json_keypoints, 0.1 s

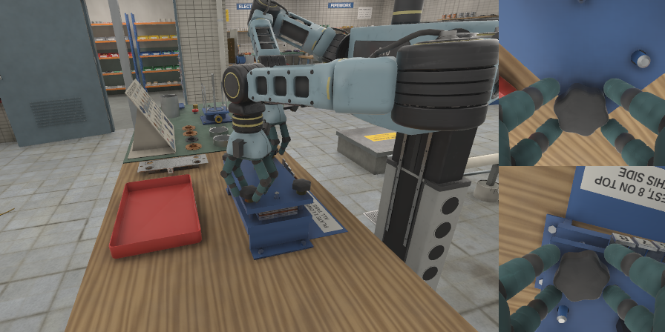R 348 -108 993, 0 0 -100, -25 97 0, 32, tips 19 -24 131, 19 24 131, -19 25 131, -19 -24 131. L 469 106 993, 0 0 -100, -72 69 0, 32, tips 19 24 131, 19 -24 131, -19 -23 132, -19 24 132. Base. Camera 603 631 1291, -23 -88 -41, -96 26 -3
{"right": {"points": [347.2, -108.1, 1112.5, 354.2, -133.3, 992.6, 341.1, -83.0, 992.5], "thumb": [18.6, -23.6, 131.4], "index": [18.6, 24.5, 131.4], "middle": [-18.6, 25.0, 130.8], "ring": [-18.6, -24.5, 131.1]}, "left": {"points": [469.0, 106.3, 1112.8, 450.3, 124.4, 992.8, 487.8, 88.4, 992.8], "thumb": [18.5, 23.9, 131.1], "index": [18.6, -24.2, 131.3], "middle": [-18.6, -23.3, 131.5], "ring": [-18.6, 23.7, 131.7]}, "base": [0.0, 0.0, 0.000]}

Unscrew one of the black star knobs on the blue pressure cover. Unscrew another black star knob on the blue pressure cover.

{"right": {"points": [347.5, -108.0, 1113.1, 351.4, -127.5, 993.1, 344.2, -88.8, 993.0], "thumb": [18.6, -19.6, 130.4], "index": [18.6, 18.5, 130.4], "middle": [-18.6, 21.0, 130.8], "ring": [-18.6, -19.5, 130.1]}, "left": {"points": [469.3, 106.3, 1113.2, 459.9, 116.7, 993.2, 478.6, 96.0, 993.2], "thumb": [18.5, 17.9, 129.1], "index": [18.6, -13.2, 128.3], "middle": [-18.6, -12.3, 128.5], "ring": [-18.6, 12.7, 128.7]}}
